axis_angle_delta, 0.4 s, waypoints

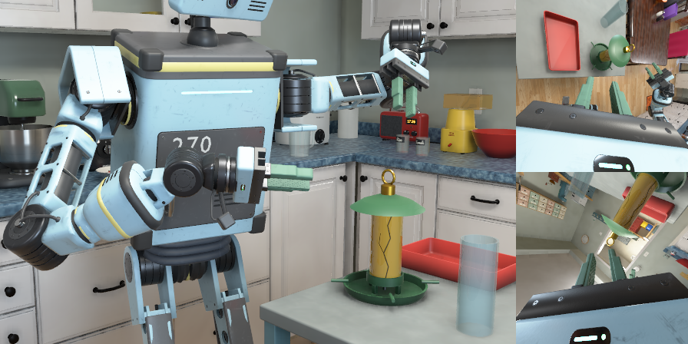R 477 -1 223, 43 90 -8, -69 27 -68, 24. L 346 338 330, 49 -41 -76, -3 -89 46, 30. Base. Camera 1385 -596 422, -86 48 -17, 48 88 0

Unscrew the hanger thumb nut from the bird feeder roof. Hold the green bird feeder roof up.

right position: 3.2 3.8 -7.6; rotation: 0.19 -0.98 -0.09 24.5
left position: 8.2 -8.7 -3.5; rotation: 0.37 0.92 0.16 17.0
base: 0.0 0.0 0.0
